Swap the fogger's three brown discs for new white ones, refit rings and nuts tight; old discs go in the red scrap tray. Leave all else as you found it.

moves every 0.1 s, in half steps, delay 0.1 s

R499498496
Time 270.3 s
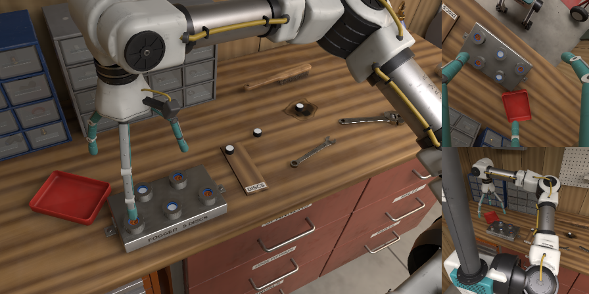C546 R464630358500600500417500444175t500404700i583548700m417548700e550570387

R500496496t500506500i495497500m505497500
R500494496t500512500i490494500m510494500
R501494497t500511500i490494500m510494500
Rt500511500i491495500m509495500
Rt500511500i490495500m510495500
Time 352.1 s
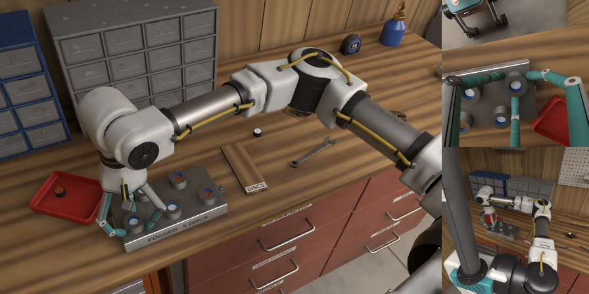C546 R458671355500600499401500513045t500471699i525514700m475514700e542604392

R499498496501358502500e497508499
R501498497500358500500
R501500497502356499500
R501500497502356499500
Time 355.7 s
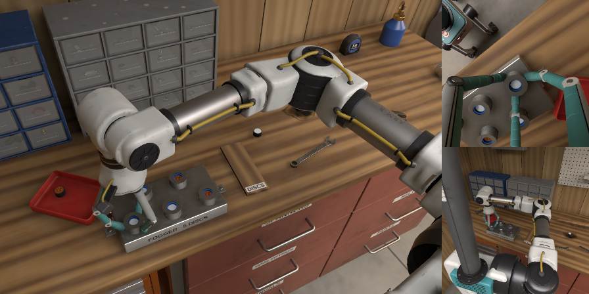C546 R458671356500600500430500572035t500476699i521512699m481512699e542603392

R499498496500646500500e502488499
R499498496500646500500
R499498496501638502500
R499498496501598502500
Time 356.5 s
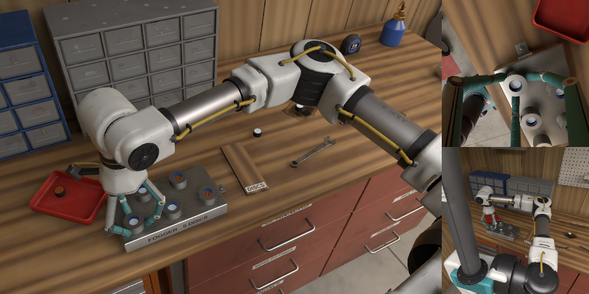C546 R458671355500600500542500591035t500476699i521512699m480512699e542600391

R499498496500496500500t500512497i483490495m516490495
R499498496500486500500t500504499i494497499m506497499
R499498496500446500500t500499500i501500500m499500500e500502500
R499498498500402500500i501500500m499501500
R499498498500372500500t500498500i502500500
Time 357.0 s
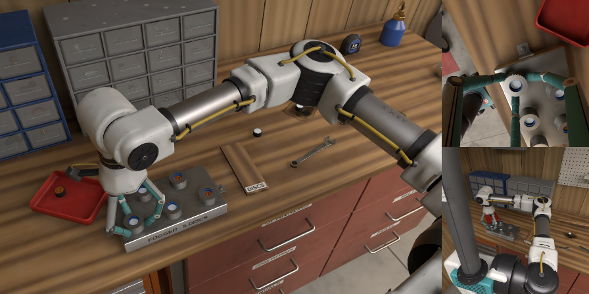C546 R458671355500600500533500594038t500475699i522514700m479513700e542600391

R499498498500360500500t500497500i502500500m500501500
R499498498500358500500t500498500m500501499e501512502
R499498498501356502500
R501498497500356500500t500501500
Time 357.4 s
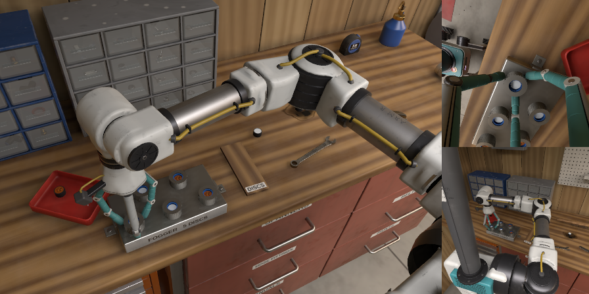C546 R458671355500600500455500589042t500472699i524514700m477514699e542602392

R501500497500356500500e501512502
R499500498500358500500
R499498496500358500500t500499500m498500500
R499498498500356500500i501501500e497508499
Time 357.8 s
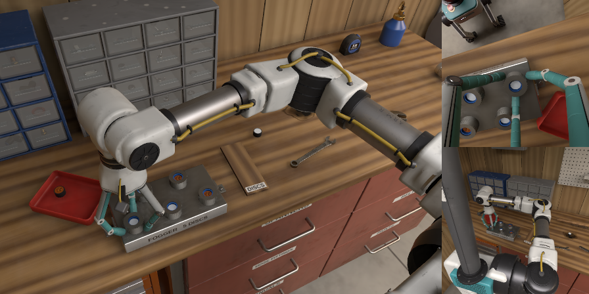C546 R458671355500600500403500524042t500473699i524514700m477514699e542604392

R499498498500356500500
R501498497500356500500t500499501
R500498496500358500500t500499501m499500501
R500498496502356499500e500506500
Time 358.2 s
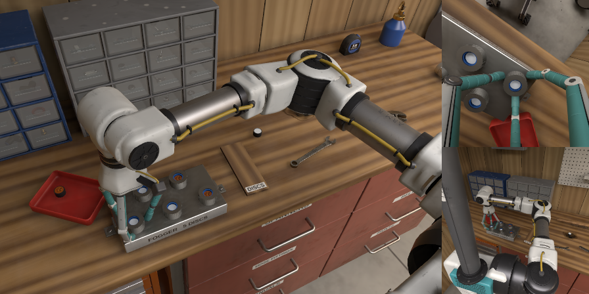C546 R458671355500600499419500441045t500472699i525515700m475514699e542605392

R499498496502356499500t500499500
R499498498501356502500
R499498498500358500500e500506500
R499498498500358500500
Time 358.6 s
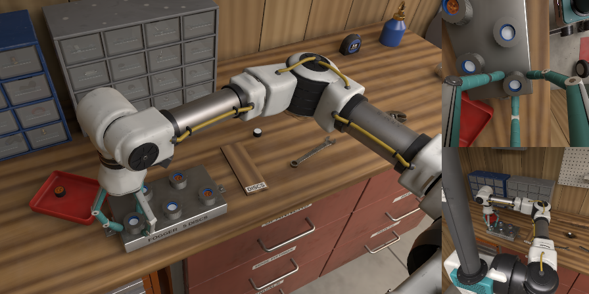C546 R458671355500600500492500400046t500471700i525515700m474514700e541606392

R499498496500356500500
R499498496500356500500e500506500
R501500497500364500500t500503500i497498500m503499500
R501498497501398502500t500505500i495497500m505497500
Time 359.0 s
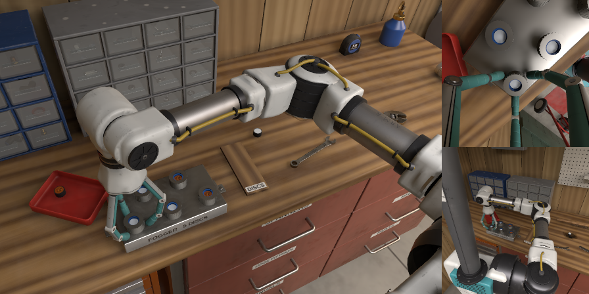C546 R457671355500600499571499429046t500470700i525515700m474514700e541608392

R501498497500438500500t500505500m505497500
R499498498500472500500t500505500i499500500m505497500
R499500498500488500500t500504499i496496499m505498499
Rt500509497i487491496m514494495
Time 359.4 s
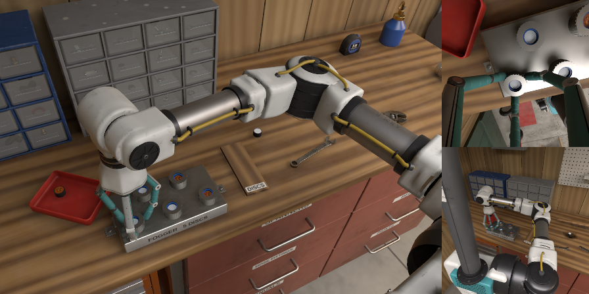C546 R458671355500600500595500470038t500475700i522514700m478512700e541608392

R501498497502508499500t500513496i482488494m518491494
R500498496502550499500i483490494m518492494
R499498496500598500500e499494498
R501498497500630500500m517491494
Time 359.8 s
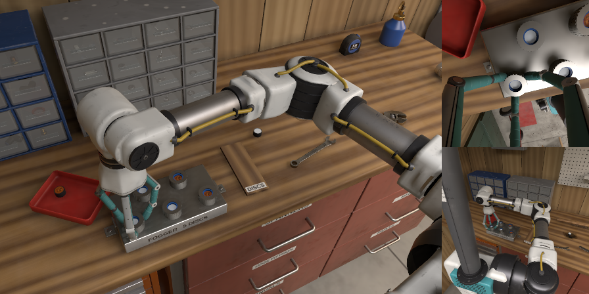C546 R458671355500600500593500463036t500476699i522512700m479512700e541608392

R501498497500642500500i482491494m516491495
R501498497500644500500e500494500
R501498497500644500500t500514496i480491493m518490493
R501498497500644500500
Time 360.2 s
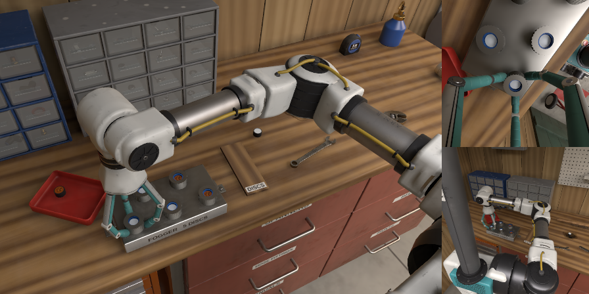C546 R458671355500600500538500407036t500476699i522512699m480512699e542607392

R500498496500646500500t500515495i478489492m521489492e497494499
R500498496500646500500t500517495i476487492m524488492
R500498496500646500500t500511497i483491495m517492495
R500498496500644500500t500512497i482490494m518491494e499490498
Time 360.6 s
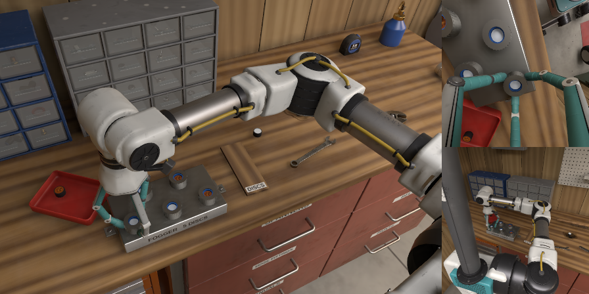C546 R458671355500600500453500412035t500476699i521513699m480512699e542606392

R500498496500644500500t500514496i480489493m520489493
R500498496500646500500t500516495i478488492m523488492
R499498496500646500500t500511497i483491495m517491495
R499498496500646500500t500513497i481489494m519490494e499490498
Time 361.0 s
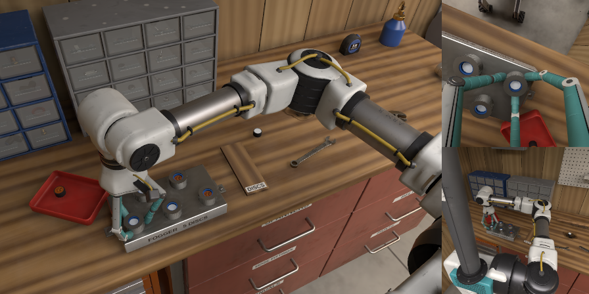C546 R458671355500600500402500479035t500476699i521513699m479512699e542604392

R499498496500644500500t500511497i483491494m517491494
R499498496500644500500
R499498496500642500500t500513496i481490493m520490493
R499498496500622500500t500511497i483491494m517492494e500494500
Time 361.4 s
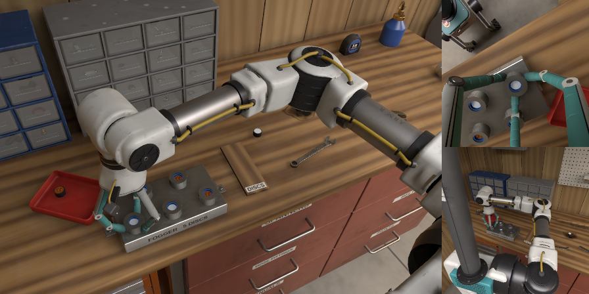C546 R458671355500600500421500562036t500476699i521513699m479512699e542603392

R499498496500600500500
R499498496500584500500t500513497i481489494m519490494
R499496498500578500500t500515496i478488493m521488493
R499496496500576500500t500517495i476487491m523486491e502492499
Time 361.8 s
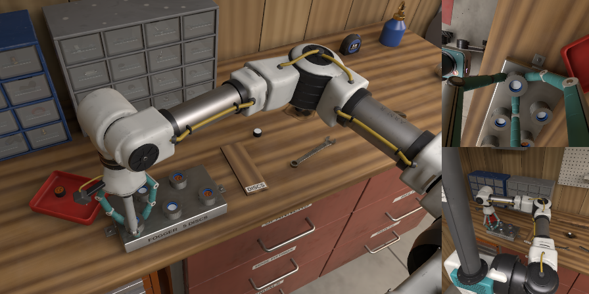C546 R458671355500600500476500597035t500476699i521513699m480512699e542602392

R499498498500574500500
R499498498500574500500t500516495i475487491
R499498498500570500500i475488491
R499496498500550500500
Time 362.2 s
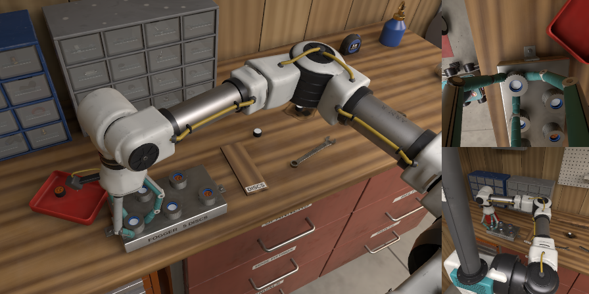C546 R458671355500600500521500598035t500477699i522512699m481513699e542600392

Ri474490491m520484492
R497496499502510499500
Ri473492491m519482492
hold
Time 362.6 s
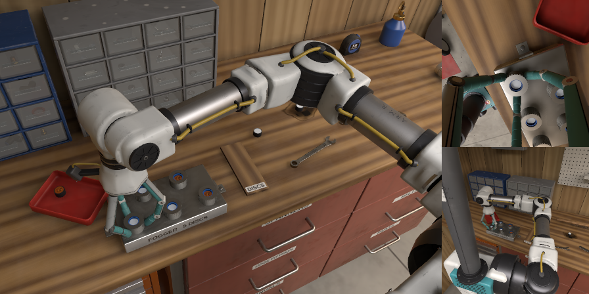C546 R458671355500600499541500591035t500477698i523511699m482514699e542600392

Rt500512497i479494494m514486494
Rt500504499i493498498m505496498
Rt500499500i501500500m500501500
Rt500499500i501500500m499501500
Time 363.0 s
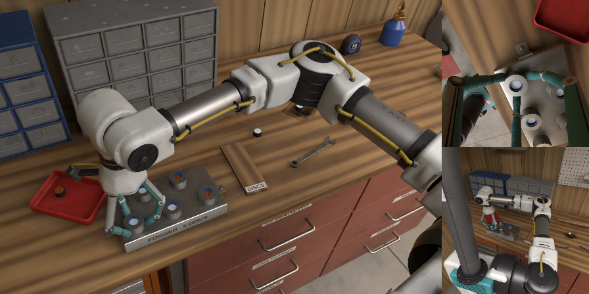C546 R458671355501600500542500591036t500476699i523511699m481514699e542600391

R501498497t500499500i502501500
Rt500498500i502501500m499500500
Rt500497500i503502500m498501500
hold
Rm497500500
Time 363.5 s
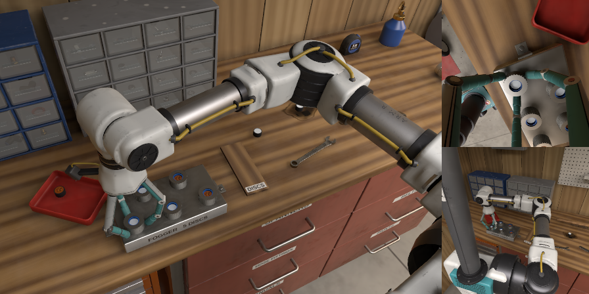C546 R458671355500600500542500591043t500473699i526513700m478516699e542600391

Rt500499500i500501500m497499500
Ri500501500
Rt500499501i500501500m498499500
R499496498i500501500
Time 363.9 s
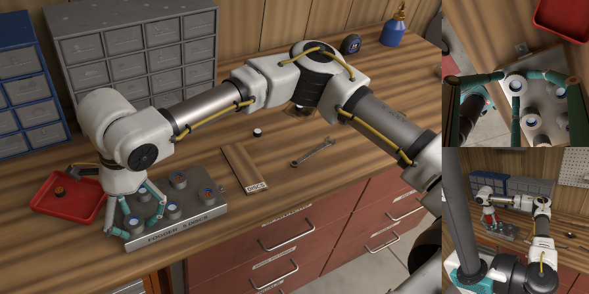C546 R458671355501600500542500591047t500470699i527514700m474515700e542600391

R499490498t500499500
R499480498
R499470496
R500464496
R499472496
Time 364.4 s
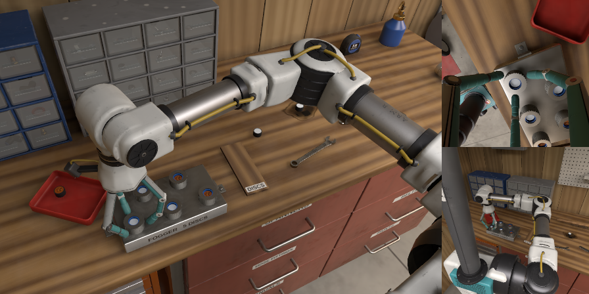C546 R458669355501600500542500591048t500470699i526515700m474515700e542599391

hold
hold
hold
hold
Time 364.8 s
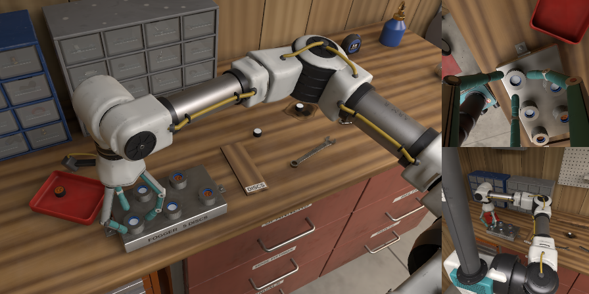C546 R458665355501600500542500591048t500470699i526515700m474515700e542597391

R510486509500504500500
R521476526500508500500e526484518
R541474555501514502500e550484536
R558480578500516500500e570490548
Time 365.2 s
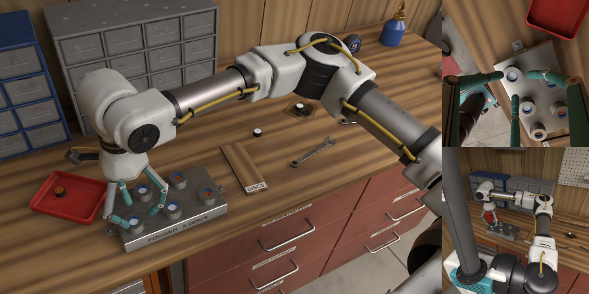C546 R460663358500600500545500589048t500470699i526515700m474515700e544596392

R570490597500518500500e584500556
R574494602500520500500e589502553
R569504596500520500500
R560512584500516500500
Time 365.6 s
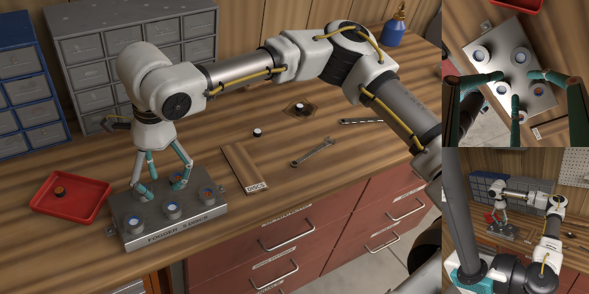C546 R471661375500600500555500584048t500470699i526515700m474515700e557595401

R541528555499512498500
R522540530
R507544508
R502540499
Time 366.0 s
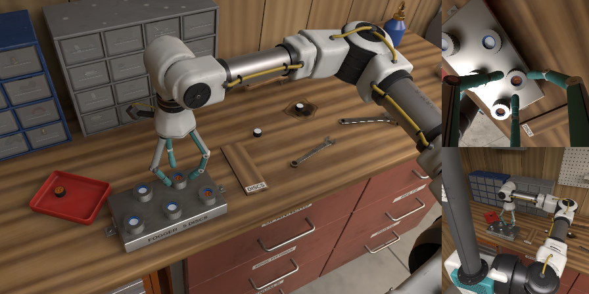C546 R478667385500600499560501580048t500470699i526515700m474515700e567598407

R499524498
hold
hold
hold
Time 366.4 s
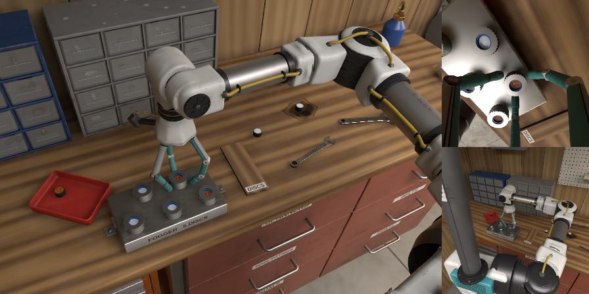C546 R478671385500600499560500580048t500470699i526515700m474515700e568601407

R499498496502502499500t500502500i497499500m502499500
R499498496502504499500t500504500i495498500m504498500
Rt500504500i496497500m504498500
R499498498501504502500t500504500i496497500m504498500
Rt500504500i500499500m504498500
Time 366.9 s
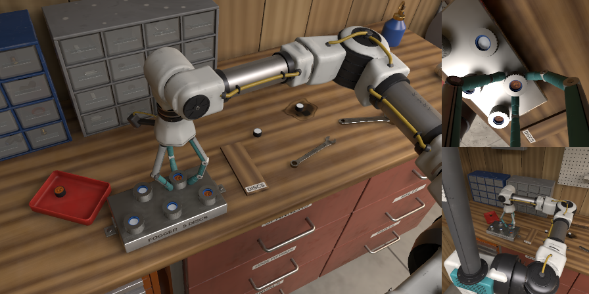C546 R478671385500600500561500579040t500474699i523513700m477513699e567600407

R499498498500500500500t500499500m501500500
R499498496500496500500t500506498i491495497m508495497
R499498496500492500500t500512497i483491495m515491495
R499498496500474500500t500511497i485492495m514492495
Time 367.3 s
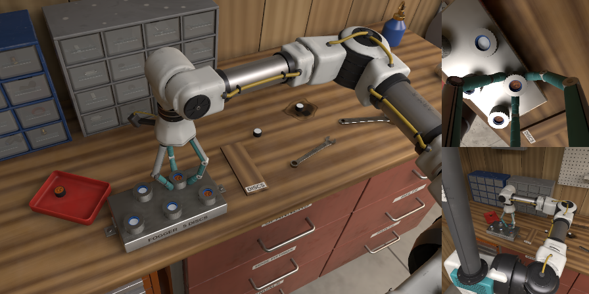C546 R478671385500600500561500579037t500475699i521513699m479512699e567601407

R499498498500454500500t500511497i484490495m516491495
R501498497500438500500i485489495e503502501
R501498497500432500500t500512497i484485494m520493494
R500498496500430500500t500514496i484482493m524495493
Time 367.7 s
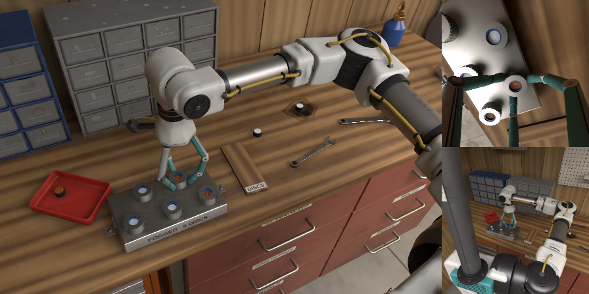C546 R478671385500600500538500593036t500476699i518516699m477508699e567601407

R501498497502430499500t500516495i482479492m527497492
R499496498500430500500i483476491m527500492
R497496499500426500500i485474492m528503493
R497496497500406500500i486473492m528505493e503506501
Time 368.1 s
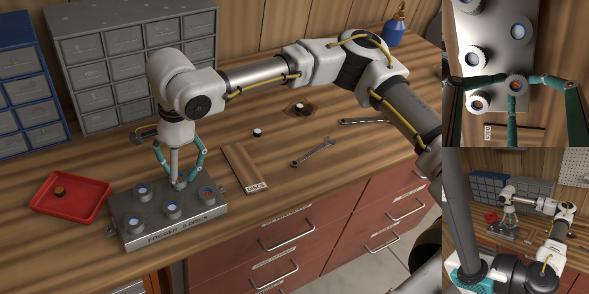C546 R479671385500600500497500600035t500477698i518518699m478505699e568602407

R497496497500382500500
R494498496500366500500
R493498494500360500500i478479491m522498493e498510501
R493496492500358500500i476482491e496508500
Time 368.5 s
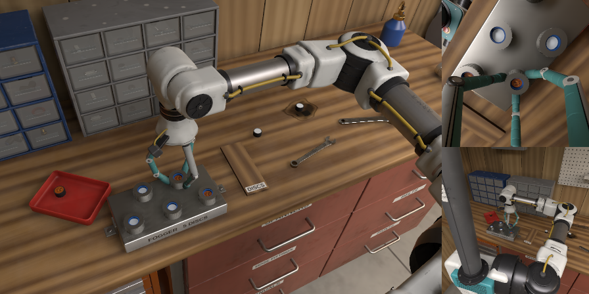C546 R479671386500600500434500575035t500477698i526511700m483511699e568603407

R494496490500358500500e503508501
R494498490500358500500e500508500
R496498489500358500500
R498498488500356500500
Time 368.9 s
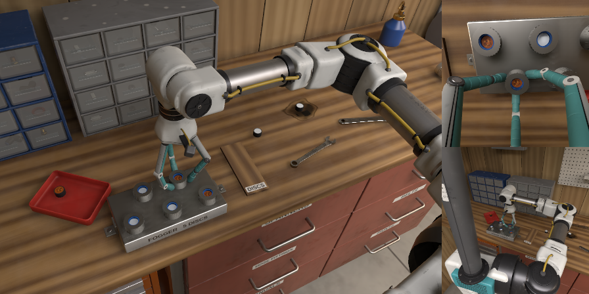C546 R478671386500600500400500499035t500477698i525512700m483511699e567604407

R499498487499356498500i475482490
R499498487499358498500
R502498489499358498500e503506501
R503498490500358500500e505504502
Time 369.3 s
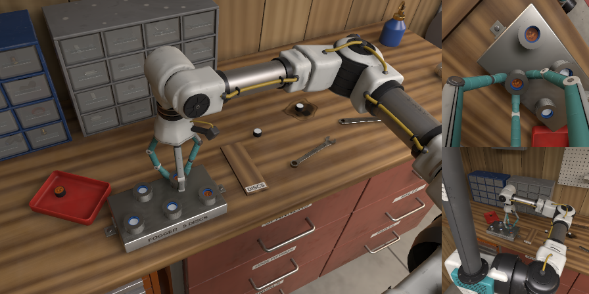C546 R478671386500600500435500424035t500477698i525512700m482511699e567606407

R505496490500358500500e505504502
R505498492500358500500e498508501
R506498493501358497500e500508500
R507498495502358499500t501514496i475483490m521498493e503508501
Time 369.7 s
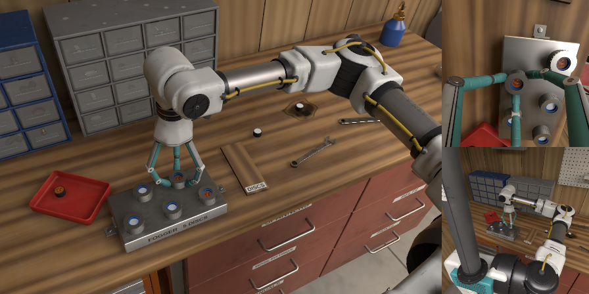C546 R477671385499600500515500401035t500477698i525512700m483511699e567607407

R507498497502358499500e503508501
R506498500500358500500e503508501
R506498500500358500500
R505498502500360500500m520498494
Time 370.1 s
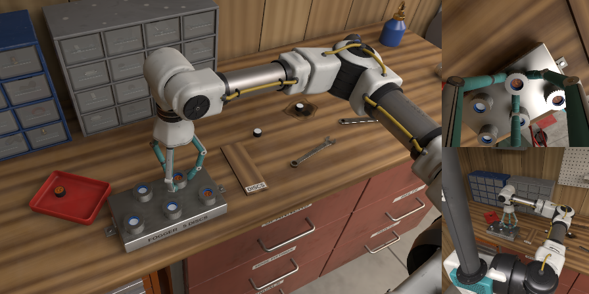C546 R478671385500600500584500447035t500477698i524513700m482511699e567608407

R505498502502368499500
R503498503502406499500
hold
hold
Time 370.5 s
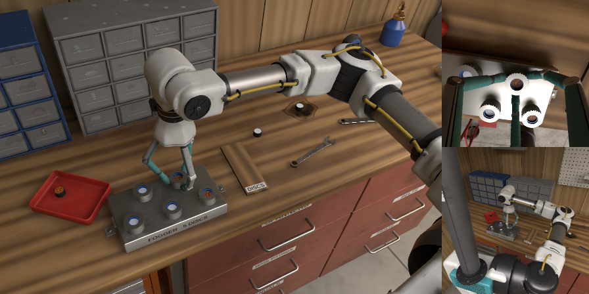C546 R478671384500600500599500514035t500477698i524513700m482511699e567610407

hold
Rt501513496i475483490m520499494
Rt501510498i481487494m514498496
R500498504500504500500t500503499i493495498m505500499
R500498504500514500500t500499500i501500500m500501500
R501498502500552500500t500499500i502500500m500501500e500492500
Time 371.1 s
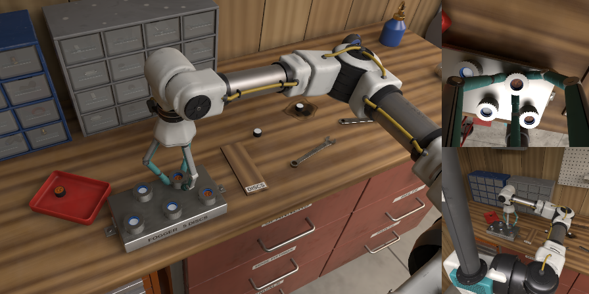C546 R478671385500600500599500517036t500476698i524513700m481511699e567610407

R500498500500594500500t500499500i503501500m501501500
R501498497502626499500t500498500i503502500m500501500
R499498498502636499500i501501500m500499499
R499498496500638500500e500494500
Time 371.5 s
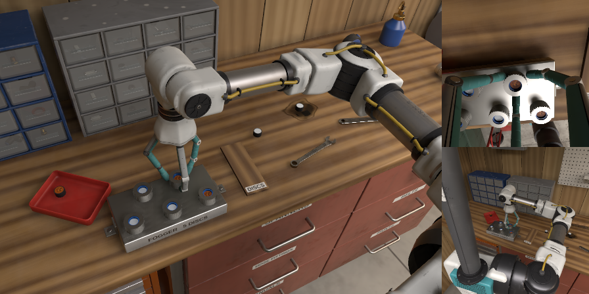C546 R478671385500600500596500472042t500474698i527514700m479514700e567609408

R499498496500638500500
R499498498500638500500t500501500
R499498498500638500500
R499498498500638500500e500494500
